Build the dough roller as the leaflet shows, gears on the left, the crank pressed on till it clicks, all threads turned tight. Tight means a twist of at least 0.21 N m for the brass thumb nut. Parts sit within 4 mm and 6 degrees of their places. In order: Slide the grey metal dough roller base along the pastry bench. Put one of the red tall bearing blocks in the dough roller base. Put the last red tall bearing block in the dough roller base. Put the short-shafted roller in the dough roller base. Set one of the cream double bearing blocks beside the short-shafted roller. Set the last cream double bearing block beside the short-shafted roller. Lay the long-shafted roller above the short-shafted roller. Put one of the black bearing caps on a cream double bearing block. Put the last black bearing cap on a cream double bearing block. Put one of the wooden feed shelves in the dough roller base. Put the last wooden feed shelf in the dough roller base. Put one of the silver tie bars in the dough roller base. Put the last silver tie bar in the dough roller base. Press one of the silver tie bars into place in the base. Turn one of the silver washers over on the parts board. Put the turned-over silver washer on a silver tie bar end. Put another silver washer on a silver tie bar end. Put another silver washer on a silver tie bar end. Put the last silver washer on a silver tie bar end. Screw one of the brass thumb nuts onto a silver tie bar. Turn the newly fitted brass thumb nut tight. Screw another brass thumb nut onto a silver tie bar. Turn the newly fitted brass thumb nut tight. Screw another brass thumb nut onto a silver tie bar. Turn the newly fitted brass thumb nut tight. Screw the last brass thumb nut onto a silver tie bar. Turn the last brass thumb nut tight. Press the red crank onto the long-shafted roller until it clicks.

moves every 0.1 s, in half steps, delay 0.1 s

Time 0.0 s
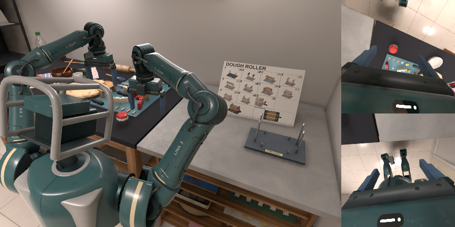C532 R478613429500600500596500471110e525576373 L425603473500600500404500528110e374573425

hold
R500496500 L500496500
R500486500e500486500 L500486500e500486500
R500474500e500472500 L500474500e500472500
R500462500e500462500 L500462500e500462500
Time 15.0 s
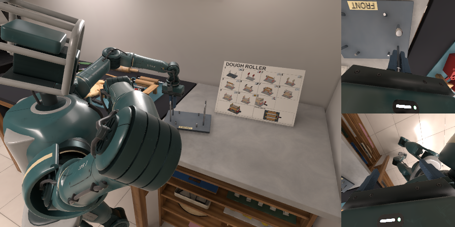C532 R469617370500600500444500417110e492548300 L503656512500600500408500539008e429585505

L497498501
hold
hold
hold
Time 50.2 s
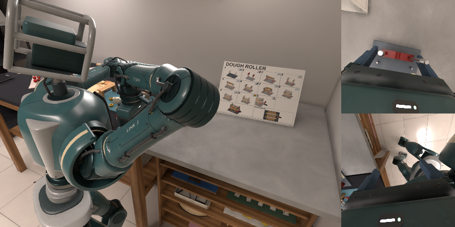C532 R472617396500600500464500407110e509548332 L525658512544587477455500411104e427598512

L497422501
L497424501
L496442503
L499462502
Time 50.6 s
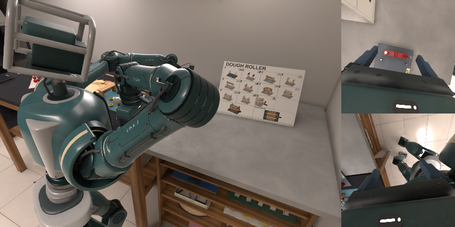C532 R472617396500600500464500407110e509548332 L524639512544587478455500411104e426591512

L500480500
hold
L500500500502500501500
hold
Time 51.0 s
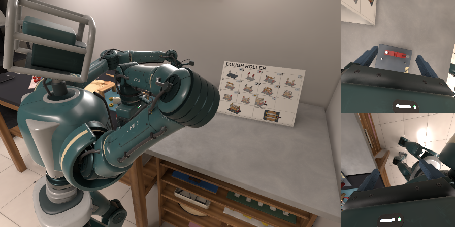C532 R472617396500600500464500407110e509548332 L524636512544587478455500411104e426589512

L498498504500500500460
L480482516501496503460
L458464532503494506460
L436464547507492508460e451470515
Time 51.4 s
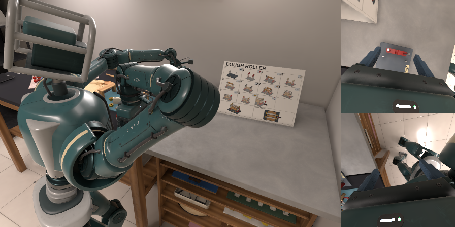C532 R472617396500600500464500407110e509548332 L521633515543588479456500410086e425588512

L422476560509490509464e440474518
L414488567508490511500e438484519
L411496568507490513500e437490516
L414500567508488511500
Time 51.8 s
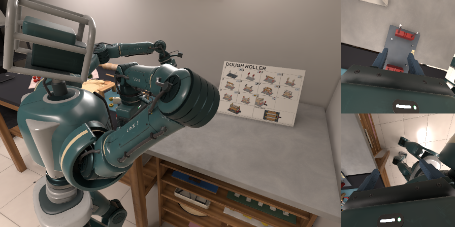C532 R472617396500600500464500407110e509548332 L504629528538592487463503407050e412583516

L414500567508488511500
L412498566508490511500
L414498567509490512500
L413498569508488514500
